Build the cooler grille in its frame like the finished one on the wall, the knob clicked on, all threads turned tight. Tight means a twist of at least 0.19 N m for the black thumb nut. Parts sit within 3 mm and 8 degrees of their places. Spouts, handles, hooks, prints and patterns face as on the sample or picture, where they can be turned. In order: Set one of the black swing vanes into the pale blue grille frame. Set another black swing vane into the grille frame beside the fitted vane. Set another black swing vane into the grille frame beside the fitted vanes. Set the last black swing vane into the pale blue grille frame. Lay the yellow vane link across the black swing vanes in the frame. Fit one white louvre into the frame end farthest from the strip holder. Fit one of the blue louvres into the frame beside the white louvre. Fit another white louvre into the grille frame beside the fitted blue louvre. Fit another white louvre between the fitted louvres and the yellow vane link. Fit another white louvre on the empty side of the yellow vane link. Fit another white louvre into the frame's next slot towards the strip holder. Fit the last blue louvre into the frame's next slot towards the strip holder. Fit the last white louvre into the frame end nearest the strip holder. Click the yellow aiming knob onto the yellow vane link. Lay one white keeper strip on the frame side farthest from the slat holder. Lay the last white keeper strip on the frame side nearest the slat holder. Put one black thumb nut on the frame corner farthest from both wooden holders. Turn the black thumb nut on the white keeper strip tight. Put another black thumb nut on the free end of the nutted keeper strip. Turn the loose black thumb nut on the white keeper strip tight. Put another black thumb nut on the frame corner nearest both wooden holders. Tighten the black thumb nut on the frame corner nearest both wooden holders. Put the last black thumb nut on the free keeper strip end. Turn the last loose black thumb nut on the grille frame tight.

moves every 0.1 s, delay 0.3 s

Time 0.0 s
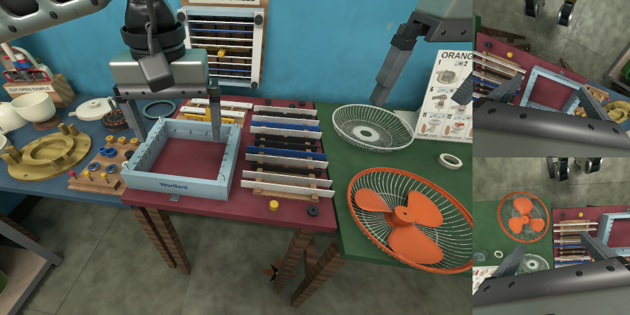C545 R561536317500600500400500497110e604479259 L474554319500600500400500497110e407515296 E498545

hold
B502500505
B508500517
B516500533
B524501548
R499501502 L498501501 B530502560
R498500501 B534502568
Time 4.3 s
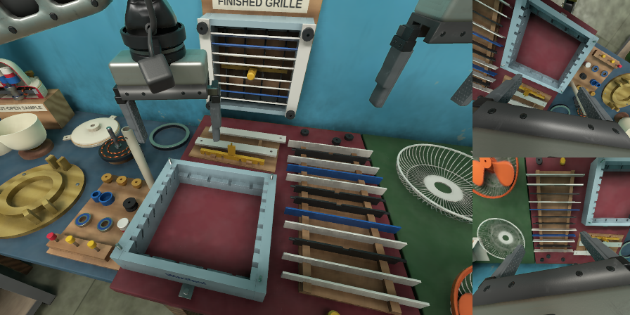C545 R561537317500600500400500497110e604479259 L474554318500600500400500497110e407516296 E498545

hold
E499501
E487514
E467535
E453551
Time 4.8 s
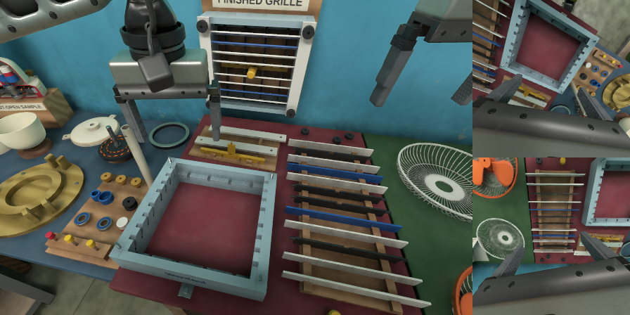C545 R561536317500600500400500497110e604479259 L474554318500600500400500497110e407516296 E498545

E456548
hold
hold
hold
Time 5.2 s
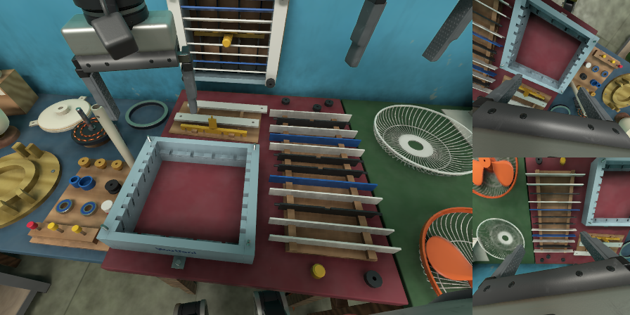C553 R550534327500600500401500484110e599477275 L463551317500600500401500484110e399513286 E491553

hold
hold
hold
hold
L494500497e494496494
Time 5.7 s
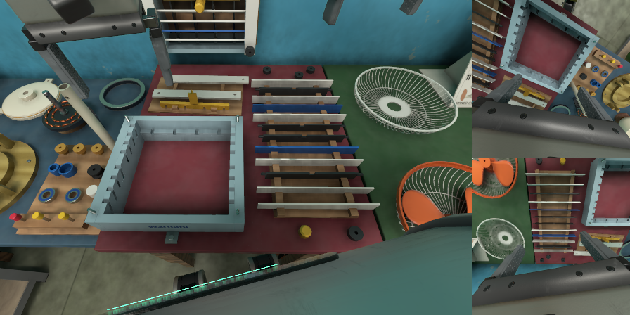C557 R543533332500600500403500477110e596476283 L457550316500600500403500477110e396512281 E487557

L487500494e488490487
L475499489
L466498485
L458497481
L455496479
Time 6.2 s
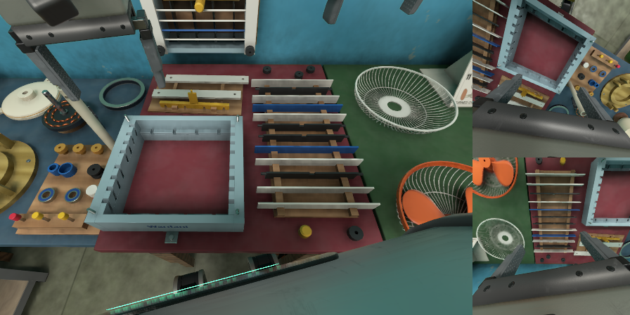C557 R543533332500600500403500477110e596476283 L453550314500600500403500477110e394510278 E487557

L453495478
L453493478
L453492479e479504457
L453492479e483503457
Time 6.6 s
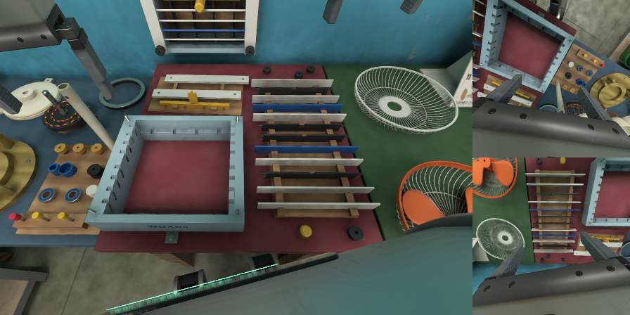C557 R543532332500600500403500477110e596476283 L435548306500600500403500477110e382511265 E487557

L453492478e486504457
L454492479
L457492480
L462493483
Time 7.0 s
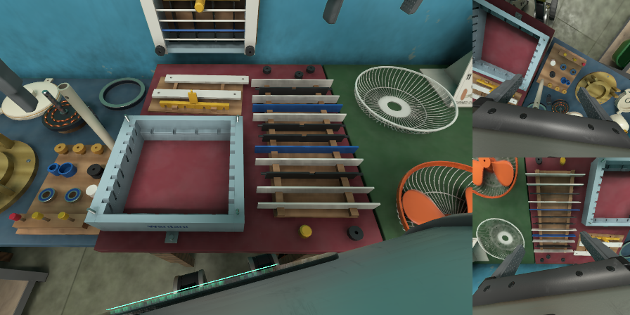C557 R543532332500600500403500477110e596476283 L415545297500600500403500477110e372514247 E487557

L472495487
L482497492
L492499496
hold
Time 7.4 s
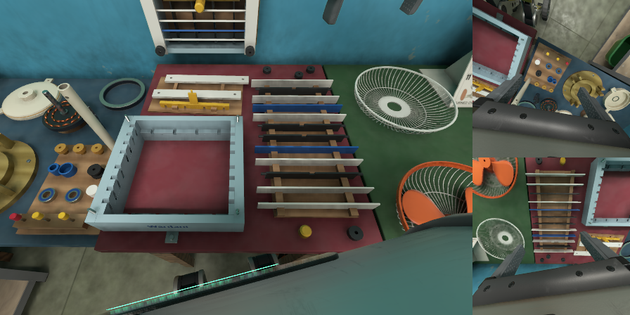C557 R543533332500600500403500477110e596476283 L398542289500600500403501477110e369517231 E487557

L500500500
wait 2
R501500500500501500500
R503499501500503500500
R506499502501506501500
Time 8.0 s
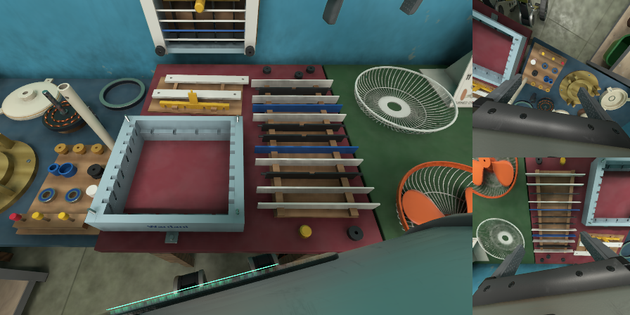C557 R543533332500600500403500477110e596476283 L395542287500600500403500477110e368517227 E487557

R508498503501509502500
R512498504501513502500
R515497506501516503500
R517497506501519503500
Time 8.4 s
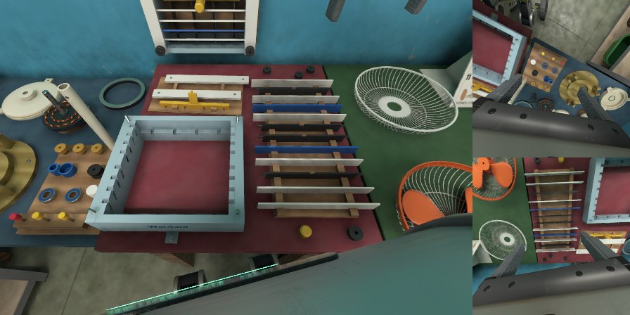C557 R545532332499600501401499483110e597476282 L395542287500600500403500477110e368517228 E487557

R520497506501522504500
R523497506501525505500
R525498506500528506500
R527500506499530506500
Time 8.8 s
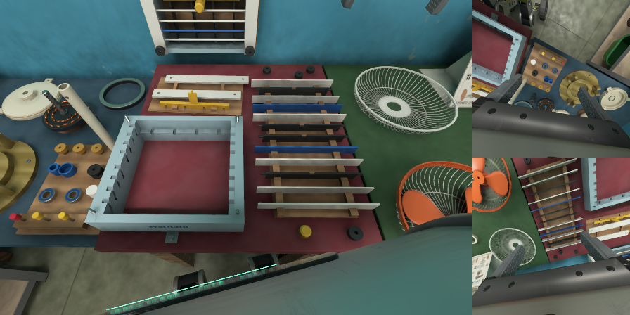C557 R551531335495600503400495508110e601478279 L395542287500600500403500477110e368517227 E487557

R529501506499532507500e514511486
R530503505498534509500
R530505504497535510500
R529509504495537510500
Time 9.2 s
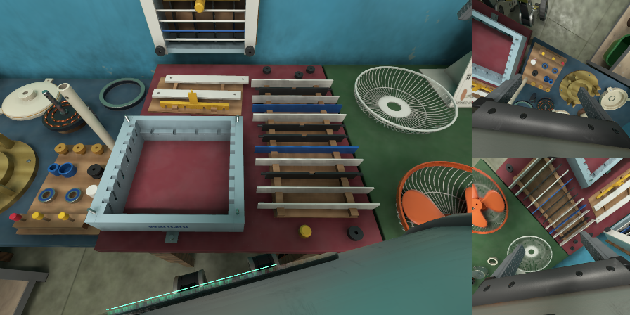C557 R562531337488599506413487548110e607482274 L395542287500600500403500477110e368517227 E487557

R528512504493538511500
R527515504492539512500
R524518503490539513500e514528493
R521521503488539514500e513531495
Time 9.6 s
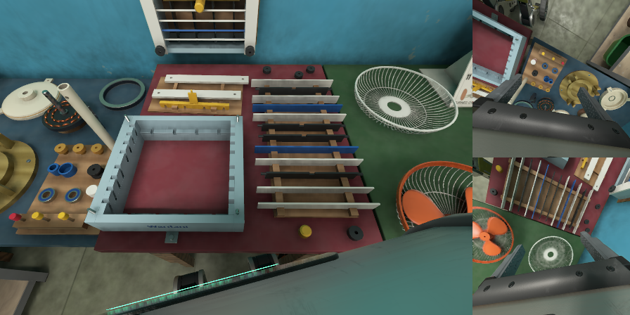C557 R575533339477597510453480586110e614489268 L395541287500600500403500477110e368517228 E487557

R516525504486539514500e511532498
R511528505484538514500e508530502
R506530506482537514500e506531504
R501531506480536514500e504532507
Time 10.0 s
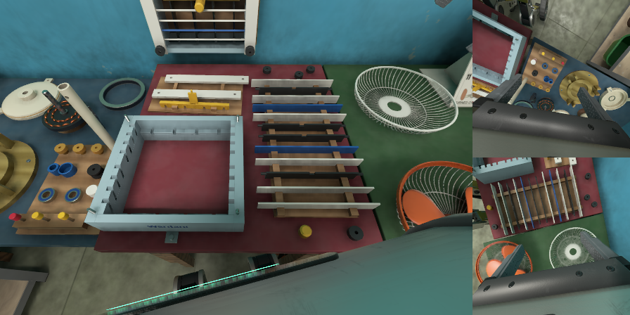C557 R585541341464593512511492599110e620501265 L395541287500600500403500477110e368517228 E487557

R495532507478534513500e502532510
R488532509477532511500e499531514
R483531510476531510500e496529517
R478530511475529509500e494527520 Le501499500
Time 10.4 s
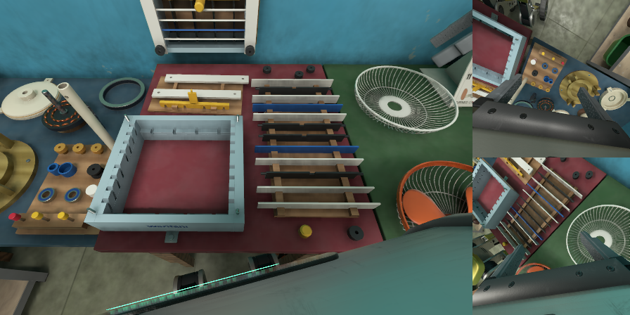C557 R586554343451587510558524577110e622514266 L395541287500600500403500477110e368517228 E487557

R474528511474527507500e491524524
R469524512474525504500e489519524
R467523511473524502500e487515525
R466520511474523500500e485512527
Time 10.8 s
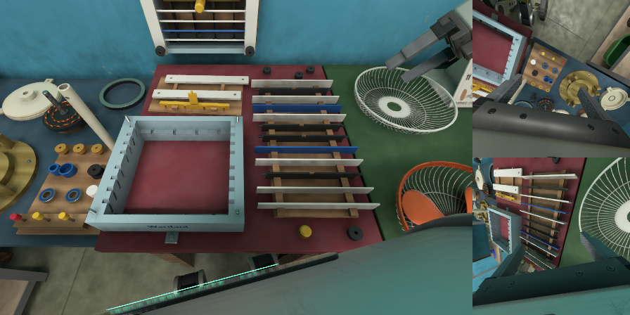C557 R578568348441581503577555532110e621527273 L395542287500600500403500477110e368518228 E487557

R465517511475522497500e483509528
R465514511476521495500e481507528
R466510511478520493500e480502528
R468508510480519491500e480497526
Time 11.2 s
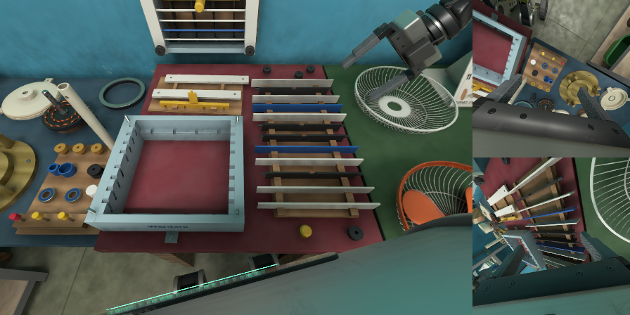C557 R564576352439579492579559482110e615534285 L395541287500600500403500477110e368517228 E487557

R470506510482519489500e479493526
R474504511484519487500e479492523
R479502512487519485500e479489522
R482500512490519484500e479486521
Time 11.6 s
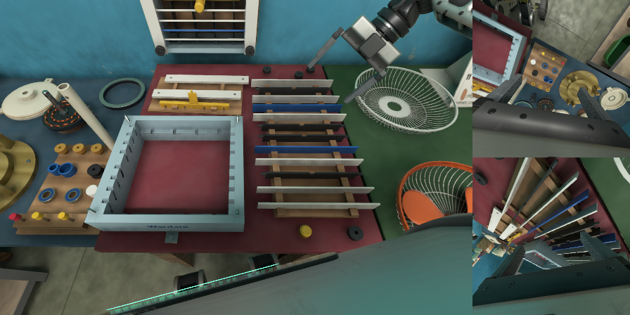C557 R550581357445582484573538444110e607535297 L395542287500600500403500477110e368518228 E487557

R486498512492519484500e481484517
R489496512494519485500e481484516
R491494513496518485500e482482514
R493492513498517485500e482482511
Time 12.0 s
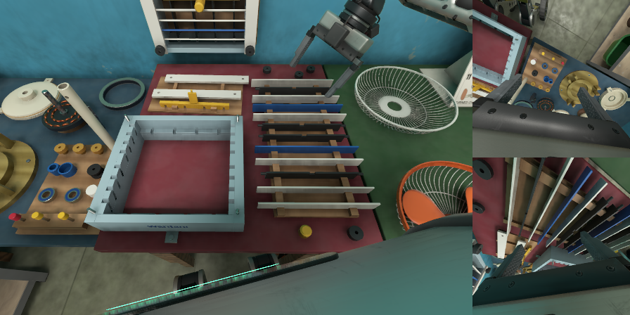C557 R541581362459589482559511420110e598530307 L395541287500600500403500477110e368517228 E487557

R496491513500517486500e484482509
R498491513501516487500e485483508 Le500499498
R500490513502515488500e486484506
R502490512503514489500e488486505
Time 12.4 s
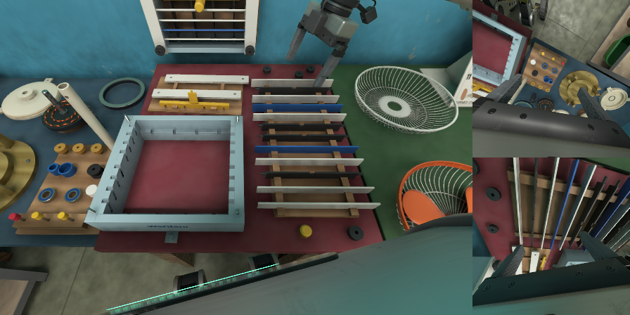C557 R538578367475596486537496407110e590523313 L395541287500600500403500477110e368517228 E487557

R503490511504513490500e490485503
R503490510504511492500
R502491508503509493500
R502493506503507495500
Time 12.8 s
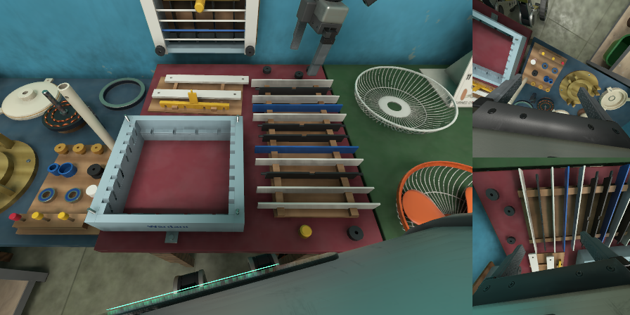C557 R538574373489599493515495401110e584516316 L395541287500600500403500477110e368517228 E487557

R502494505503505496500
R502496503502504497500
R501498502
hold
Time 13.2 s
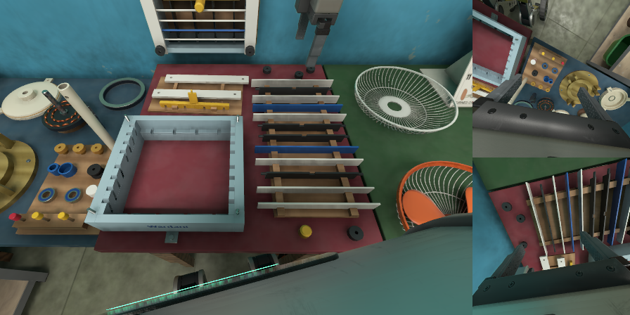C557 R539571376498600499502499400110e580512317 L395541287500600500403500477110e368517227 E487557

hold
R499505500500500500460
R499511500500500500460
R500519500500500500460
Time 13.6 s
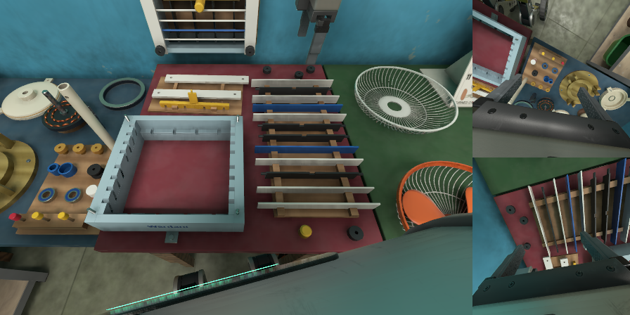C557 R540570377500600500499500400110e580511317 L395541287500600500403500477110e368517228 E487557

R500525500500500501460
R500528499500499500460e499509502
R500529499500499500487e498508502
R499528500
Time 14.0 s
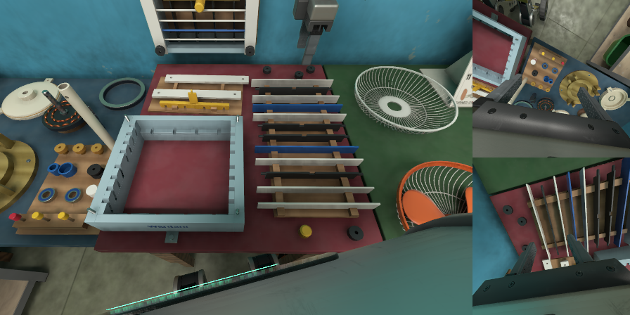C557 R539576377500600500499500400047e580513317 L395541287500600500403500477110e368517228 E487557

R499527500
R500521500
R500515500
R500507501
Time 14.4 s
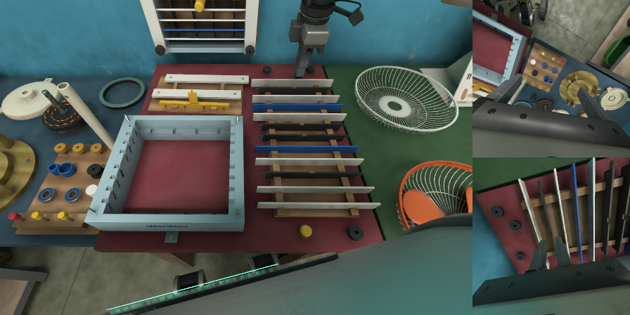C557 R539588376500600500500500400018e579517318 L395541287500600500403500477110e368517228 E487557

hold
hold
hold
R500505500
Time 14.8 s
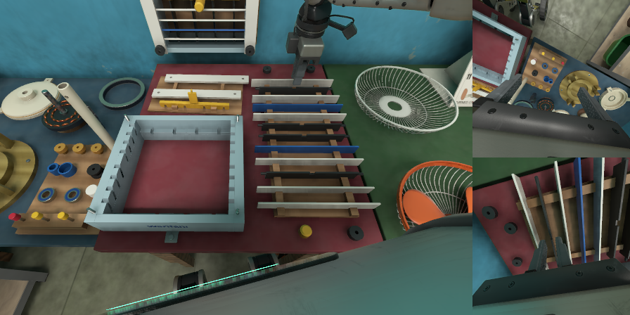C557 R539593376500600500500500400018e578520318 L395541287500600500403500477110e368517228 E487557

R501512500
R501519500
R500521500
R500517500
R500511500500501500482
